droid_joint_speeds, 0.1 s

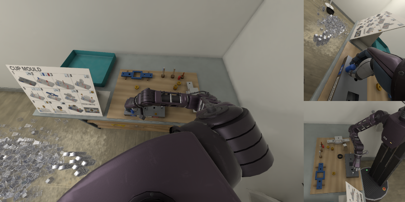R joints 22 40 -53 128 31 -68 18, 364 -38 69, 2 0 -100, 67 74 1, 12, tips 11 27 104, 20 52 106, 5 50 106, -8 35 50, -18 34 45. Torso joints 780. Base. Head -28 62. Camera 108 -32 622, 41 -22 -88, -47 -88 0

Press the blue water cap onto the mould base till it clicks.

[0.00, 0.00, 0.00, 0.00, 0.00, 0.00, 0.00, 0.78, 0.000, -0.025, 0.000, 0.000, 0.030, 0.000, 0.000, 0.020, 0.000, 0.000, 0.000, 0.000, 0.000, 0.000, 0.000, 0.000, 0.000, 0.000, 0.00, 0.00, 0.00]
